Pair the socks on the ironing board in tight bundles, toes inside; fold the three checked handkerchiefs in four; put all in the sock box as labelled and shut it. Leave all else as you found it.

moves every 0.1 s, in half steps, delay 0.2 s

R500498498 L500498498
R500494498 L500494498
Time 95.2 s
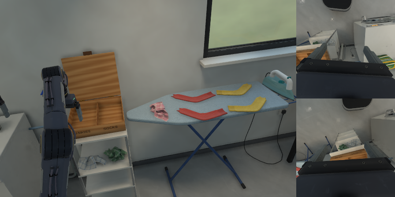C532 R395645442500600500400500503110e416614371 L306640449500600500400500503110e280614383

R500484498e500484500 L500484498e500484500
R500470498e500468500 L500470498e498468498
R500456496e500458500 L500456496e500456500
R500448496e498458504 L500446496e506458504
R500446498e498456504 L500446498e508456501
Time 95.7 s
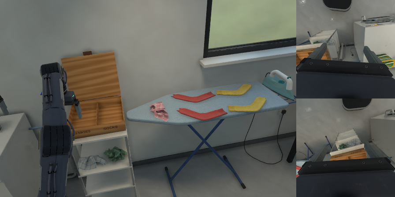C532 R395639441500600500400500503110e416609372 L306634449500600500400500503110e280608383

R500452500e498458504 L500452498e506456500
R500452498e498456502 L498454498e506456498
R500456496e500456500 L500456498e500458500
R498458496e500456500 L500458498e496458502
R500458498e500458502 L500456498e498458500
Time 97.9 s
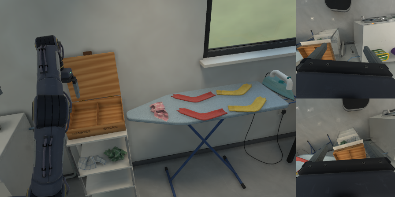C532 R401615444500600500400500503110e424584375 L312610451500600500400500503110e288584385

B512465504
B513462505
R502498496 B514457505
B516453506
B517451506
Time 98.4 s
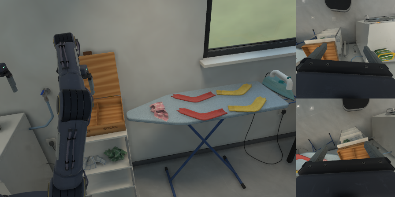C532 R417615450500600500400500501110e443584382 L328610456500600500400500501110e306584390

B518447507
B518445507
B520440508
B521438508
B522436508
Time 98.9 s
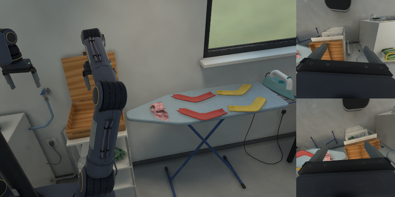C532 R443615461500600500400500499110e471584393 L354610464500600500400500499110e334584398

B522434508
B523433508
B524431509
B524431508
B524429509
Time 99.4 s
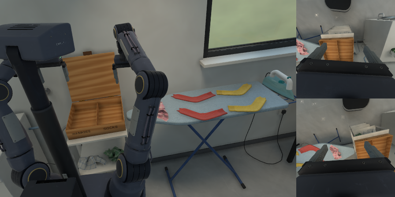C532 R475615475500600500400500496110e505584408 L386609475500600500400500496110e368584409

B524429509
B525426509
B525427509
B525428509
B525428509
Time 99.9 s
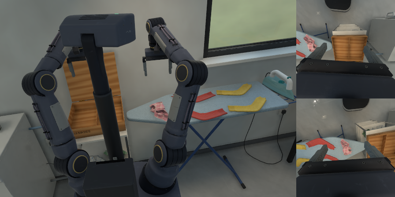C532 R509615491500600500400500493110e542584426 L420610489500600500400500493110e404584422

B524429509
B525427509
B524428509
B523432508
B523433509
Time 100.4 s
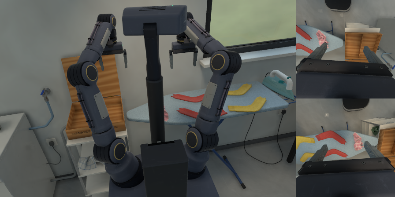C532 R539615507500600500401500489110e571584441 L450609502500600500401500489110e433584433

B523434509
B521437508
B520439507
B520441507
B519445507
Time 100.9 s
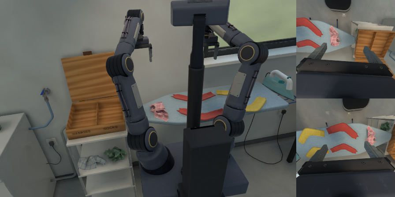C532 R573615526500600500401500486110e609584462 L484610518500600500401500486110e472584450

B518447507
B517452506
B516455506
B514457505
B513461505
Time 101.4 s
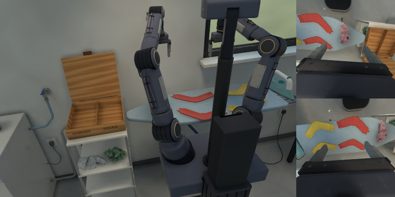C532 R597615540500600500401500484110e633584477 L508609530500600500401500484110e497584461

B512465504
B510470504
B508474503
B507479503
B506483502
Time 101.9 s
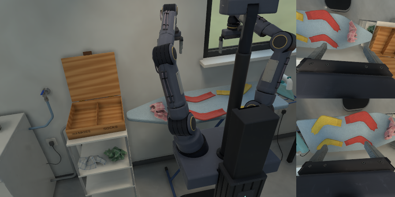C532 R613615550500600500402500482110e649584487 L524610539500600500402500482110e513584469

B504487502
B503491501
hold
hold
hold
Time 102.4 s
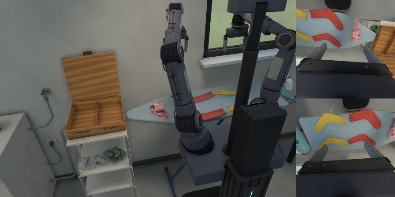C532 R618615554500600500402500481110e655584490 L530609542500600500402500481110e518584472

hold
hold
R495536486500500500460 L508536495500510500460
R486574477500498500460 L511572491500520500460
R484588471500498500460 L513586487500522500460
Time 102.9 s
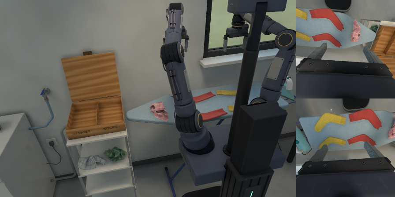C532 R618616554500600500402500481110e656584489 L530610542500600500402500482110e518584471

R484586473 L513582491502522500500
R484586473500500500460 L515584493500524500460
R484584475500498500460 L513584493500524500460
R484580477500498502460 L513580493500524500468
R484580477 L513580493502524500500
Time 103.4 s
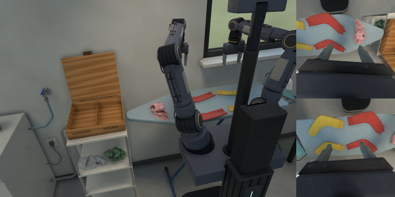C532 R614640547501600500402500481069e659584484 L534633540500600499400500504061e514583465

R484578477 L514580495502522500500
R484578479502498500500 L514580497500522498500
R484576481 L514580497500524498500
R484574481500498500500 L514578497500524500500
R485572483 L514576499502524500500
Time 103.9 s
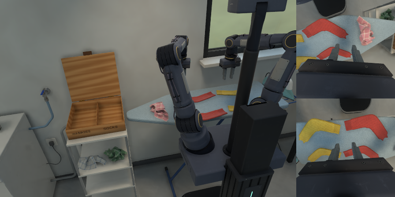C532 R610661542500600500402500479036e659584485 L537655539500600500403500525036e514584466

R485572485 L514578499502522500500
R483570487 L512576499500516500500
R483570487500498500500 L512576501500512500500
R483566487 L512572503500510500500
R485566487 L512574501500508500500
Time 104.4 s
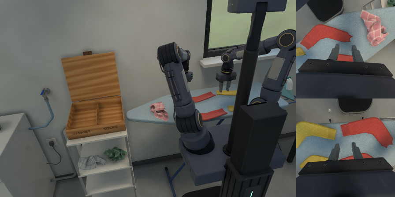C532 R605681539500600500402500478036e654585492 L541676540500600500410500543036e516585474

R485564487 L512572503502508500500
R483562489502498502500 L512572503502508500500
R483560489 L512570505500508500500
R485558491 L512570505500508500500
R485558491 L513570507500508500500
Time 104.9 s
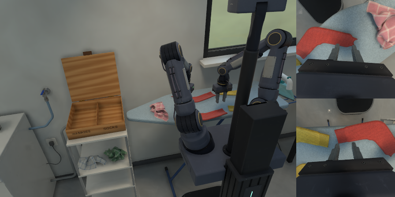C532 R601699536500600500403500477036e646587503 L544696541500600500413500550036e519589487

R485552493 L511562507502508500500
R492534495 L506540504
R496510498500498500500
hold
hold
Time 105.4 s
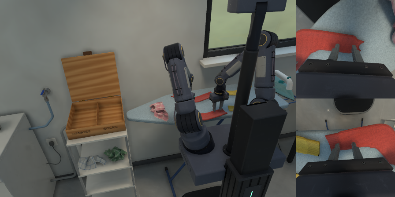C532 R598711535500600500403500477036e639590511 L547711543500600500416500555036e523593497

R500498498
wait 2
R502498496 L502498498
hold
R500498498
L500498498
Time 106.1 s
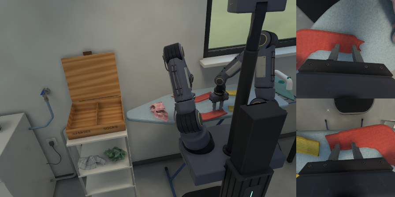C532 R598711535500600500403500476036e639590511 L547711543500600500416500555036e523593497

R500498498
R500500498
R500502498 L500502498
R500504498 L500504498
R500504498 L500504498
R500504498 L500504498
R502504498 L500506498
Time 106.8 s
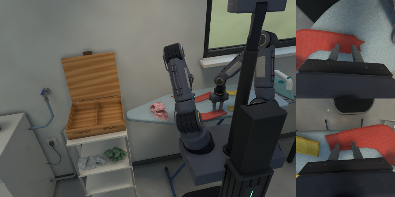C532 R598712535500600500403500476036e638590511 L547712543500600500416500555036e523594497

R502504498 L500506498
R502504498 L500504498
R500504498 L500504498
R500504498 L500504498
L500504498
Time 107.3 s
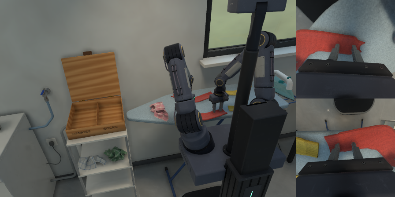C532 R598713534500600500403500476036e637590512 L547713543500600500416500555036e523594498

R500504498 L500504498
R500504498 L500504498
R500504498 L500504498
R500504498 L502504498
R500504498 L502504498
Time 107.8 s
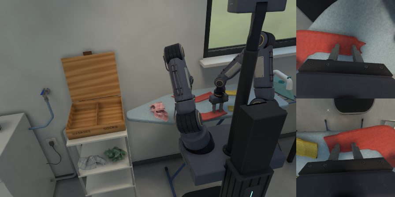C532 R598714535500600500403500476036e637591513 L547715543500600500416500555036e523595499

R502504498 L500504498
R502504498 L500504498
R500504498 L500504498
R500504498 L500504498
L500504498
